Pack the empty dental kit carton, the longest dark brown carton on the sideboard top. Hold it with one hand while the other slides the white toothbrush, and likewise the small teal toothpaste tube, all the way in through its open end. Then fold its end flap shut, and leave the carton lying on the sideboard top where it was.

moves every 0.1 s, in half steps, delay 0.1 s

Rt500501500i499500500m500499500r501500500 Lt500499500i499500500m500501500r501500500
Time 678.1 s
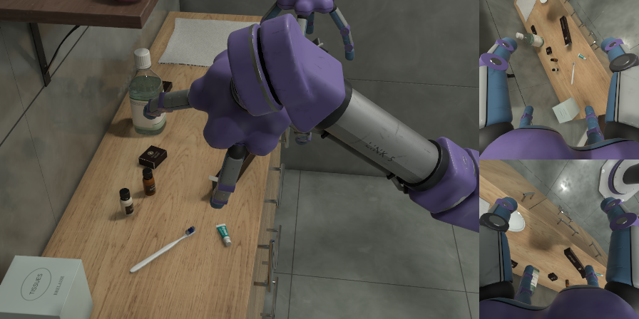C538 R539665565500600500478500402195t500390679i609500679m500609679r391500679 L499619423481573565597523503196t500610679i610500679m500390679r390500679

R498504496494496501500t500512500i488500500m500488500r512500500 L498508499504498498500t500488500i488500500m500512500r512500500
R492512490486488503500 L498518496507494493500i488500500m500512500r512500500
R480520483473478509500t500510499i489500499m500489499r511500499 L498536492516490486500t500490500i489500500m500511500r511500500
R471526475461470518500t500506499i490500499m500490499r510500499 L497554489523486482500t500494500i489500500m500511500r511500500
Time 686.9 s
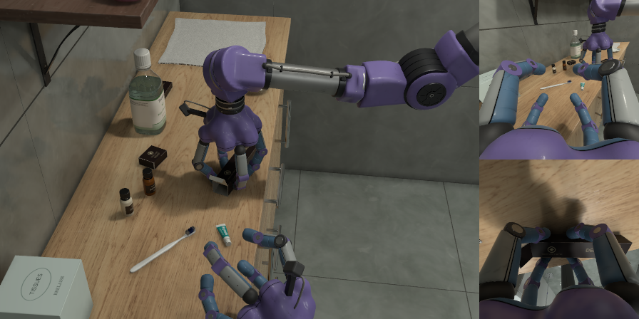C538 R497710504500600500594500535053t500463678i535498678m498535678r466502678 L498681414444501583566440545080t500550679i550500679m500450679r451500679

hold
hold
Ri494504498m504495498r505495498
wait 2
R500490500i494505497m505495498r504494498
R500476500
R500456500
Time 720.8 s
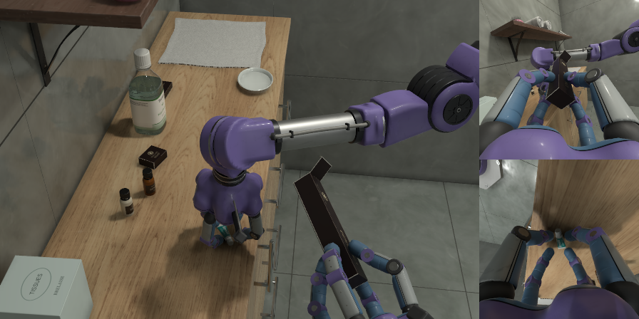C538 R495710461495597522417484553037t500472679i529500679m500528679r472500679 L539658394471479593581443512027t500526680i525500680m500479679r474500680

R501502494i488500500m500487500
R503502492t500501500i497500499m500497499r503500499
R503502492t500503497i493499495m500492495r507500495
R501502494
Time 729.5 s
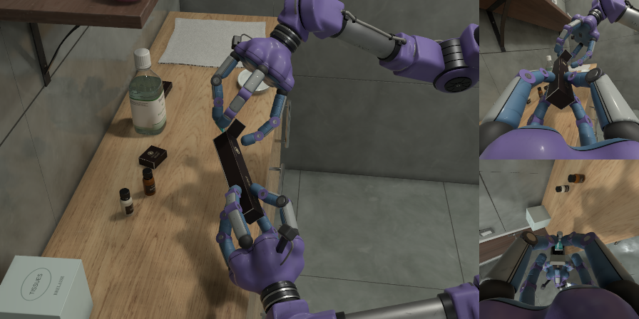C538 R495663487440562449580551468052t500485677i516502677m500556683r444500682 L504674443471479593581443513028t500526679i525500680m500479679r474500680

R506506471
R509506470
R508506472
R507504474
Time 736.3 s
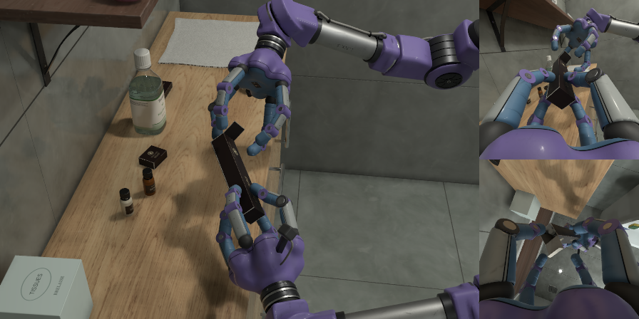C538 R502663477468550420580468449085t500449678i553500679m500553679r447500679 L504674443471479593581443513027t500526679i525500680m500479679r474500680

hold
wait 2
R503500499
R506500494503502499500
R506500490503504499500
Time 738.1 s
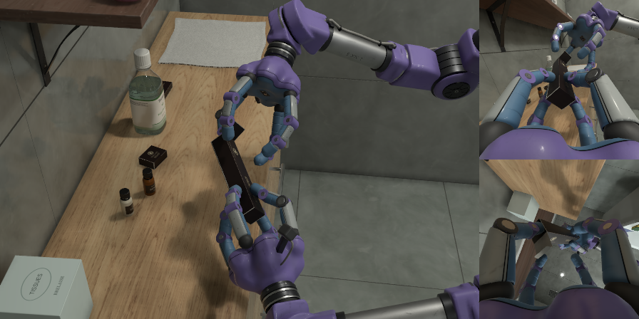C538 R505664470466553422577469445086t500448679i553500679m500553679r447500679 L504674443471479593581443513027t500526679i525500680m500479679r474500680

R501500498
hold
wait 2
R497498508
R493494519
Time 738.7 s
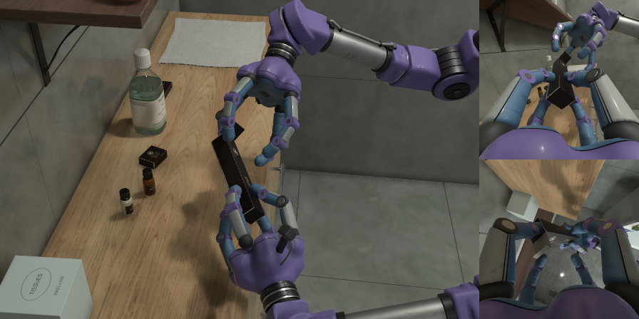C538 R505664470466553422577469445086t500448679i553500679m500553679r447500679 L504674443471479593581443513027t500526679i525500680m500479679r474500680

R483492534
R476492546498498499500
R466500547495494497500
R457510542492488495500
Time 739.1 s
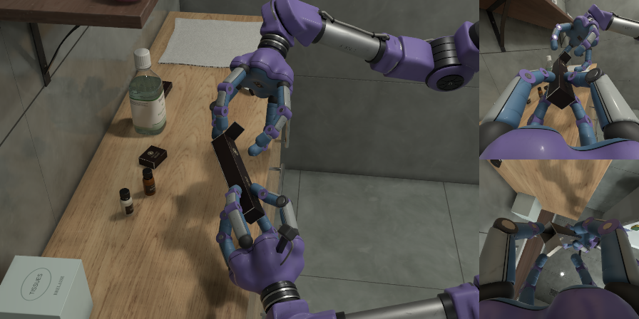C538 R500663479468552421578468447086t500448679i553500679m500553679r447500679 L504674443471479593581443513027t500526679i525500680m500479679r474500680

R454518535490486494500
R456518532492486495500
R464512532493486496500
R469508530493488496500
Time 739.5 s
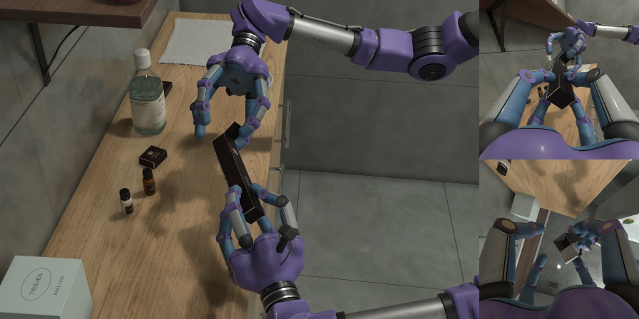C538 R492666485478548415582461457086t500448679i553500679m500553679r447500679 L504674443471479593581443513027t500526679i525500680m500479679r474500680

R469512528493490496500
R467516519493490496500
R467518508493490496500
R469520497493490496500
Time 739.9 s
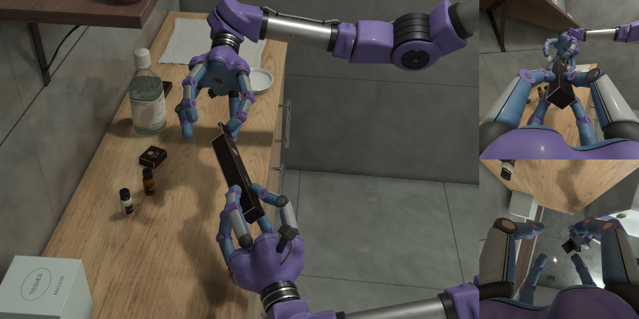C538 R485669489488542410584456468086t500448679i553500679m500553679r447500679 L504674443471479593581443513027t500526679i525500680m500479679r474500680

R474522489495492497500
R480520483497494498500
R488516481
R494512480501498498500
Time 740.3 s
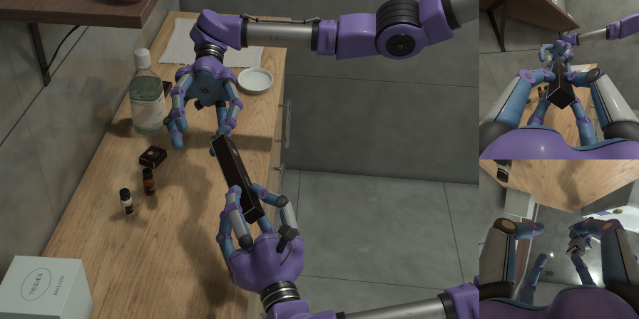C538 R481672486493539408585453474086t500448679i553500679m500553679r447500679 L504674443471479593581443513027t500526679i525500680m500479679r474500680

R497510482
R497506486
R500504493
R500502496500500500500m500502501
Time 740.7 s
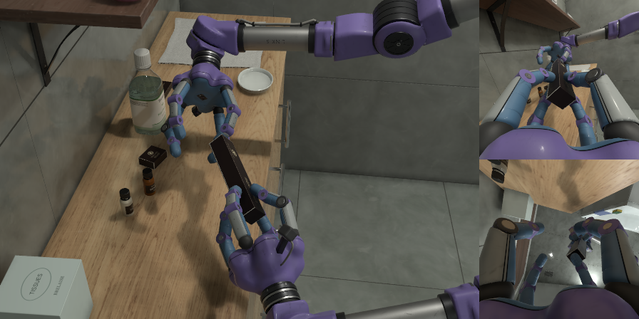C538 R481674484494539408584453474083t500448679i553500679m500550678r447500679 L504674442471480593581443513027t500526679i525500680m500479679r474500680

Rm500503501
Rm500504501
hold
R498500503m500505501
R496498514
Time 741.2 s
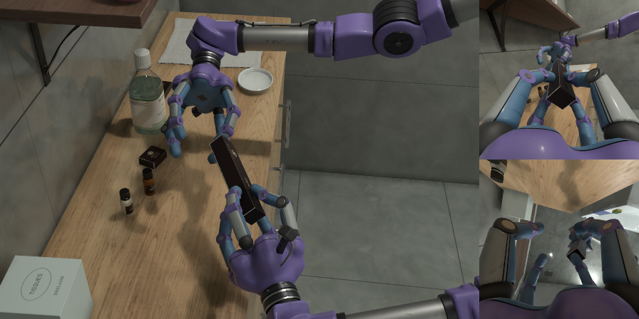C538 R481674484495539408584453475083t500448679i553500679m500551678r447500679 L504674442471480593581443513027t500526679i525500680m500479679r474500680

R494492532m499505501
R493488550502502501500m500501500
R478480554501512494500m500498500 L497502498
R459472547500528481500 L490504494498496499500
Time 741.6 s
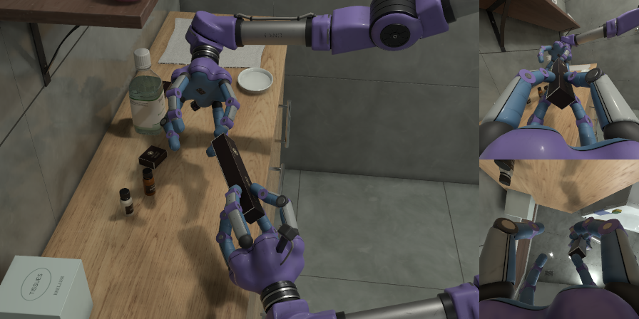C538 R479672491493540408584453473088t500448679i553500679m500555679r447500679 L504674443471479593581443513028t500526679i525500680m500479679r474500680

R451476533505538473500 L480508490497492498500
R462494516513540472500 L475512487495488497500
R472510504519540474500 L467512484492484497500
R484520495524540477500 L462514481490482496500
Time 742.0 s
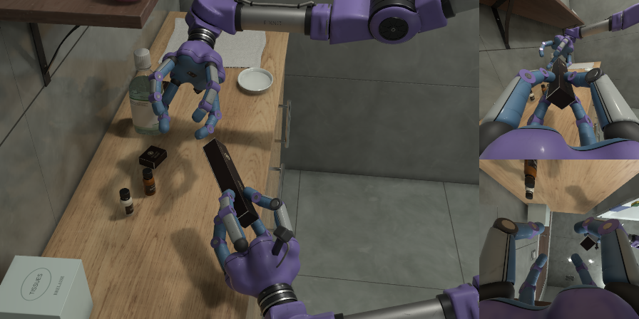C538 R470669497478547415564441451086t500448679i553500679m500553679r447500679 L499676440465482592579442519028t500526679i525500680m500479679r474500680

R495526490526540481500 L461516480489480495500
R507528478526540485500 L459518479489480495500
R517524466525540490500 L459518479489480495500
R526518448522540495500 L465514480492482495500
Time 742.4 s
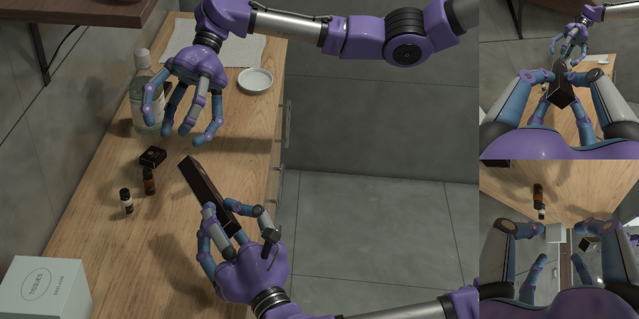C538 R469675495464566434539446425086t500447679i553500679m500553679r447500679 L491679436453490588574442534028t500526679i525500680m500479679r474500680

R536508428516540501500 L474510486495486497500t501491496i487501494m501507497r512502495
R544498412508538505500 L484506492497492498500
R547486399499536509500
R544480393490532508500 L498500499498498499500
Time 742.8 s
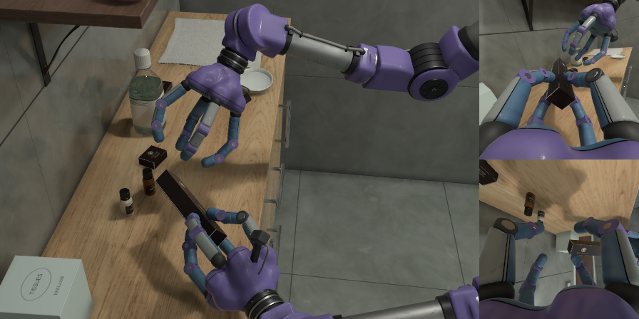C538 R476676480447571453515454413086t500447679i553500679m500553679r447500679 L486682433446495584570442541028t500526679i525500680m500479679r474500680

R534482396486524508500
R516494411485516505500
R494512435489510503500
R477524457
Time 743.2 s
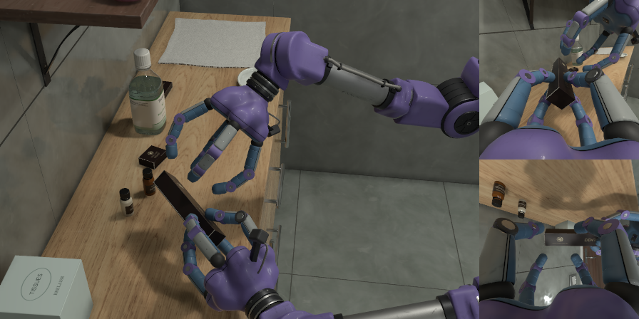C538 R482674460436564457503446416086t500448679i553500679m500553679r447500679 L486681433445495584570442542028t500526679i525500680m500479679r474500680

R468532473
R468530480
R475524484
R484516488
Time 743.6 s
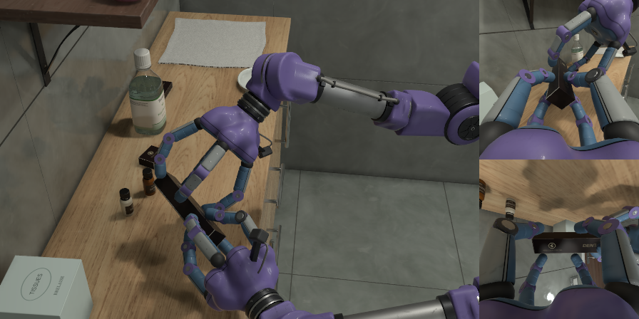C538 R476679455436564457502445416086t500447679i553500679m500553679r447500679 L486681433445495584570442542028t500526679i525500680m500479679r474500680

hold
R498504499
L500500500
hold
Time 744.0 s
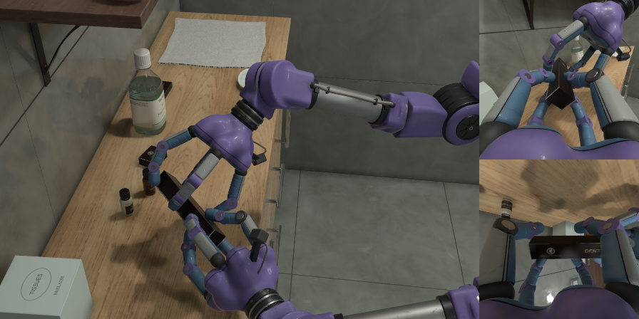C538 R474681453436563457503445416086t500447679i553500679m500553679r447500679 L486682433445495584570442542028t500526679i525500680m500479679r474500680

Rt500503500i496500500m500496500r503500500 Lt501491496m501508496r512501494
Rt500504500i495500500m500495500r505500500
Rt500504500i495500500m500495500r505500500
Rt500504500i495500500m500495500r505500500
Rt500504500i495500500m500495500r505500500
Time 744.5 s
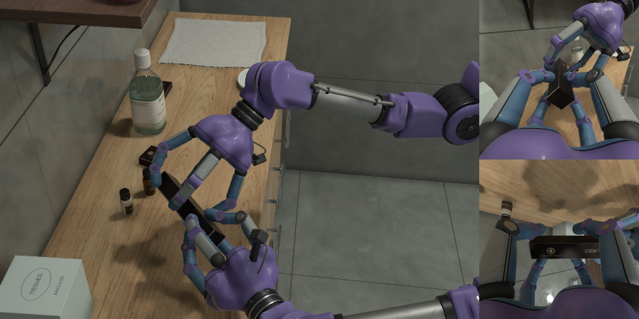C538 R474681453436563457503445416078t500451679i549500679m500549679r451500679 L486682433445495584570442542027t500525679i525500680m500479679r474500679

Rt500504500i495500500m500495500r505500500
Rt500504500i495500500m500495500r505500500
Rt500504500i495500500m500495500r505500500
Rt500504500i495500500m500495500r505500500
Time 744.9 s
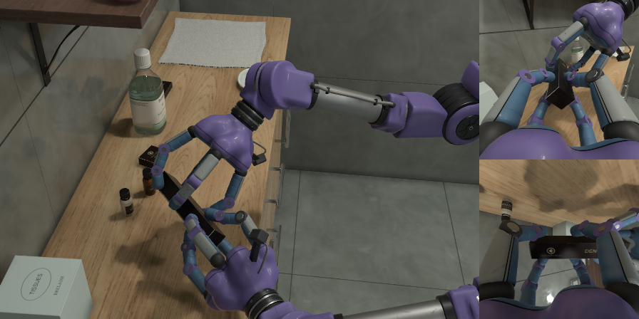C538 R474681453436563457503445416066t500457679i542500679m500542679r458500679 L486682433445495584570442542027t500525679i525500680m500479679r474500679

Rt500504500i495500500m500494500r505500500
Rt500504500i495500500m500500499r505500500
Rt500504500i495500500r505500500
Rt500499500i499500499m500497499r501500499
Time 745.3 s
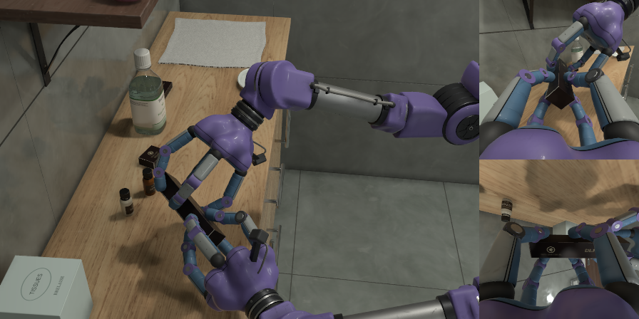C538 R474681453436563457503445416059t500461679i537500679m500539679r462500679 L486682433445495584570442542027t500525679i525500680m500479679r474500679

Rt500502499i495500498m500491498r506500498
Rt500505498i492500497m500487497r510499496
Ri492501497m501490497r509499497 Lt501492497i489501495m500507497r510502496
Lt501494497i490501495m500505497r508502496
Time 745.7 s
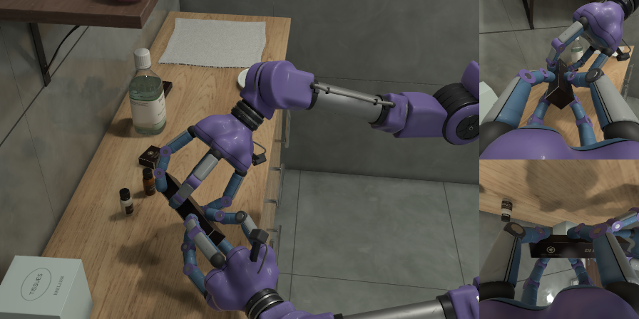C538 R474681453436563457503445416054t500462678i535499678m498536678r465501678 L486682433445495584570442542027t500525679i525500680m500479679r474500679

Rt500505498m503494498r506498498
Ri493503497 Lt501493497i489501495
Rm504494498r506497498 Lr509501496
Lt500496498i493501497m501503499r505501498
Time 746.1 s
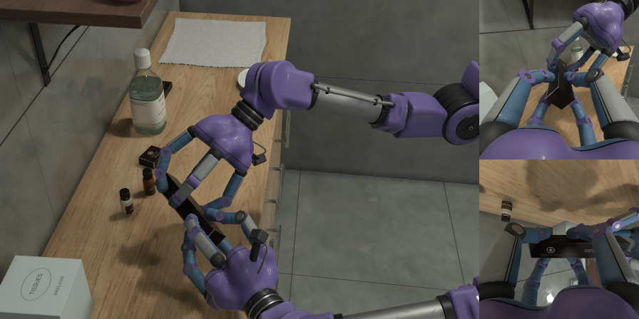C538 R474681453436563457503445416052t500464678i534499678m498535678r466501678 L486682433445495584570442542028t500525679i525500680m500478679r474500679

Lt500499500i499500500m500501500r501500500
Lt500502500i502500500m500498500r498500500
Rm505493497r506496497 Lt500504500i504500500m500496500r496500500
Lt500508499i509500499m500489499r493500499
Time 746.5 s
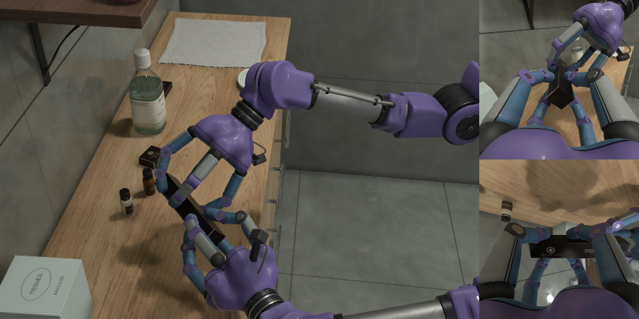C538 R474681453436563457503445416053t500463678i534499678m498535678r465501678 L486682433445495584570442542030t500527680i526499680m500477679r472500680

Lt500519499i519501499m500479499r480500499
Lt500521499i526501499m500472500r475500499
Ri493505497m505494498r506494498 Lt500519500r481500500
Li512500500
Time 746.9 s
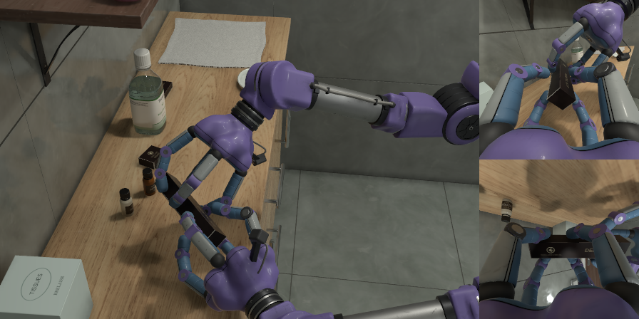C538 R474681453436563457503445416052t500463678i534498678m499535678r465501678 L486682433445495584570442542067t500545679i543500679m500458678r455500679

hold
Lt500501500
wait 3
L502500497
Ri493506497m506494498 L506500490
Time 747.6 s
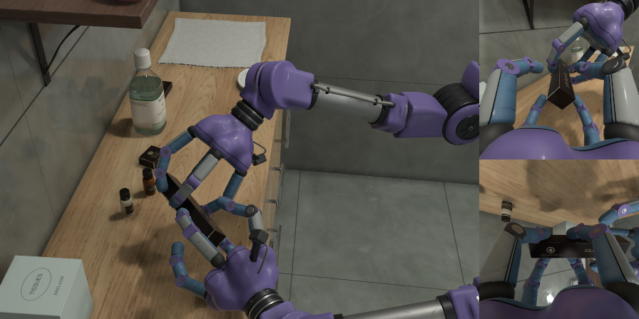C538 R474681453436563457503445416053t500463678i534499678m499535678r465501678 L486681433445495584570442542090t500555679i555500679m500446679r446500679

L515502476
L524504461
L534504446
L541504438
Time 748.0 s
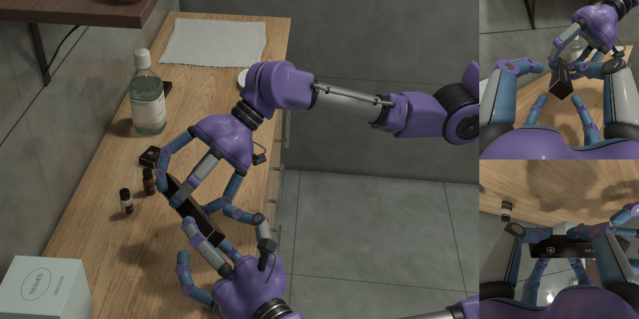C538 R474681453436563457503445416053t500463678i535499678m499535678r465501678 L490682426445496583569442543090t500555679i555500679m500446679r446500679

R501502503503498499500 L543504435
R504506509510492499500 L540504440
R509510520522482499500 L533504447
R514516535538468500500 L523500463
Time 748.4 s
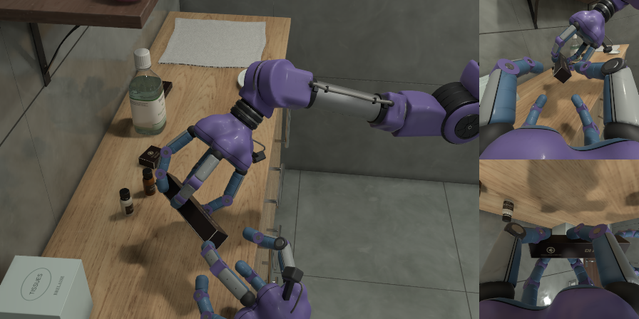C538 R475683455439567458508452413053t500463678i535499678m499535678r465501678 L499683413445496583569442543090t500555679i555500679m500446679r446500679

R519518549549454500500 L514500478
R521520560557442500500 L505500492
R525520565558434498500
R526518564555430499500
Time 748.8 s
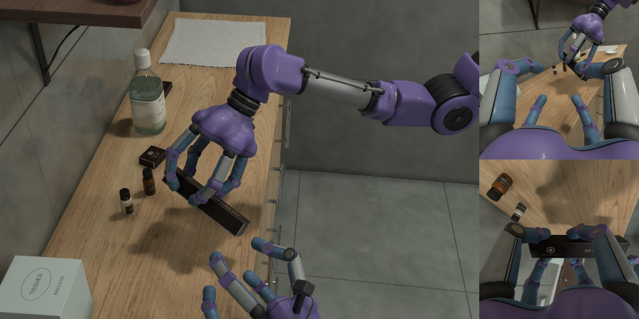C538 R480687467453581465544487411053t500463678i535499678m499535678r465501678 L501683410445495584570442542090t500555679i555500679m500446679r446500679

R527516562552428497500
R527518562549426498500
R528516560545424495500
R529518563543422492500
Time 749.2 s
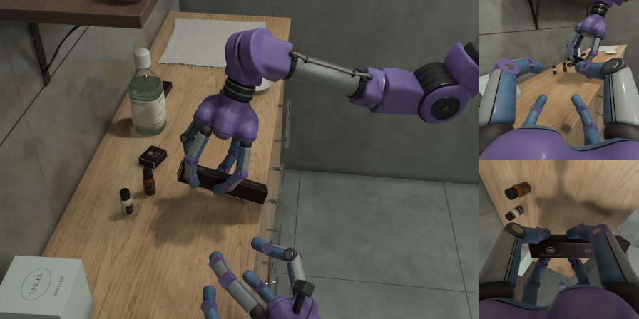C538 R487691480470592475584513447053t500463678i535499678m499535678r465501678 L501683410445495584570442542090t500555679i555500679m500446679r446500679

R529516563540422489500
R530518566537422486500
R529518567537422483500
R529522567533426481500
